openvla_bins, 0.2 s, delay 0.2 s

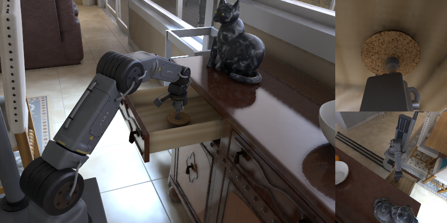R 41 27 1238, 1 83 55, 71 38 -59, 0. Base. Camera 1414, 3 -86 -51

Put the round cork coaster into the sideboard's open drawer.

128 134 132 128 128 128 0 128 128 128
